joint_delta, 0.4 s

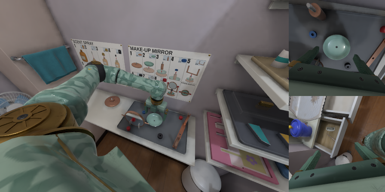R joints 109 21 -147 134 103 -88 86, 262 -271 953, -4 -54 -84, -75 57 -33, 110. L joints 87 53 -101 108 106 -89 96, 432 260 971, 1 0 -100, 23 -97 0, 110. Torso joints 411. Base. Head 42 41. Camera 106 57 1457, 56 51 -65, 67 -74 0

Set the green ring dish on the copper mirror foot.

L456489497473453540479500 E500499
